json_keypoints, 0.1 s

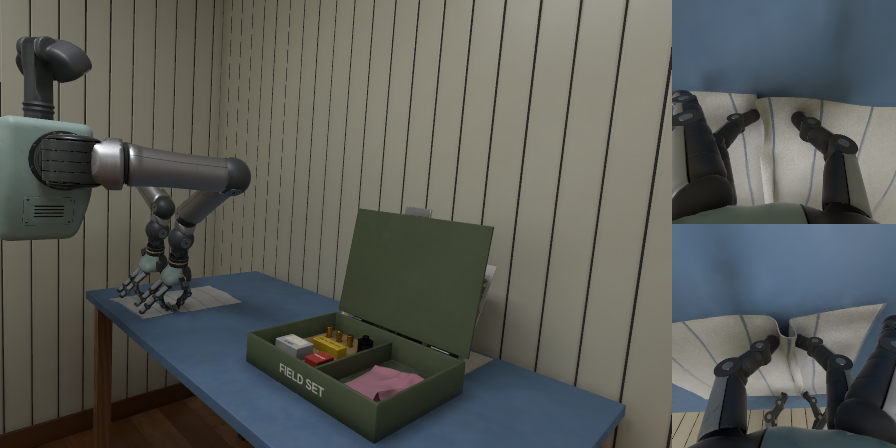R 421 34 819, 3 24 -97, -100 5 -1, 13, tips 0 -14 145, 23 103 129, 0 17 147, -23 103 129. L 429 230 818, 2 23 -97, 100 -4 1, 36, tips 0 18 145, 23 -98 133, 0 -36 146, -23 -103 129. Base. Camera -180 -1280 1266, 70 70 -11, 71 -70 7
{"right": {"points": [418.2, 4.9, 935.2, 437.9, 33.1, 819.1, 404.6, 34.9, 818.7], "thumb": [0.0, -14.4, 145.3], "index": [23.0, 102.5, 129.0], "middle": [0.0, 16.7, 146.7], "ring": [-23.0, 103.0, 128.8]}, "left": {"points": [426.8, 202.1, 935.1, 457.3, 229.0, 818.7, 401.4, 231.4, 818.1], "thumb": [0.0, 17.6, 145.0], "index": [23.0, -97.7, 133.4], "middle": [0.0, -36.0, 146.3], "ring": [-23.0, -102.5, 129.0]}, "base": [0.0, 0.0, 0.000]}

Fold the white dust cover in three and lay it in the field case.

{"right": {"points": [417.6, 4.9, 933.3, 431.7, 32.9, 816.9, 408.3, 34.2, 816.7], "thumb": [0.0, -8.4, 145.3], "index": [23.0, 102.6, 129.1], "middle": [0.0, 11.7, 146.7], "ring": [-23.0, 103.1, 129.0]}, "left": {"points": [426.2, 202.8, 932.3, 453.6, 229.9, 815.8, 403.2, 232.1, 815.4], "thumb": [0.0, 13.5, 144.9], "index": [23.0, -102.3, 128.7], "middle": [0.0, -34.8, 146.5], "ring": [-23.0, -103.1, 129.4]}, "base": [-0.1, -0.2, 0.000]}
